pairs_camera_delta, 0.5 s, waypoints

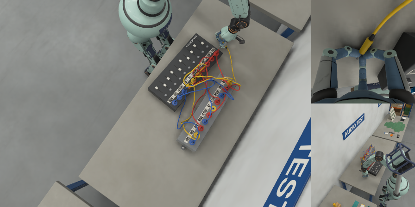R 394 -373 1398, -17 22 96, -90 36 -24, 4, tips 0 -16 132, 6 4 132, -6 2 132. Base. Camera 2143, 0 -21 -98

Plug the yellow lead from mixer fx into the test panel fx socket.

position x=+37 y=-21 z=+4 rotation rx=+0.4 ry=+3.6 rz=+18.2 grip=-4 thumb thumb_x=+0 thumb_y=+3 thumb_z=-1 index index_x=-5 index_y=-4 index_z=-4 middle middle_x=+4 middle_y=-1 middle_z=-3 | base forward=+0 left=+0 turn_left=+0.0
